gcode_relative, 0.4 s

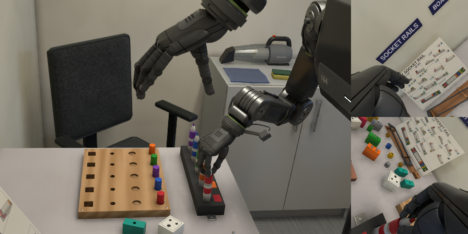R 367 -80 118, 9 -7 -99, 89 45 5, 9, tips 12 26 105, 20 47 106, 5 48 106, -8 34 51, -18 34 46. L 528 266 486, 0 0 -100, -100 0 0, 81, tips 13 10 103, 18 -89 104, 3 -90 105, -11 -90 102, -24 -88 86. Base. Camera 621 836 720, -15 -89 -43, -99 13 7

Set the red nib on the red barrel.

T1 G91 G1 X-1.1 Y0.7 Z-0.8 A-0.7 B-1.4 C34.3 S23.5
T1 M100 (thumb) -0.4 -7.6 0.1
T1 M100 (index) 0.0 10.4 -0.1
T1 M100 (middle) 0.0 9.1 -0.3
T1 M100 (little) -0.3 0.0 1.1
T2 G91 G1 X0.3 Y0.5 Z-0.3
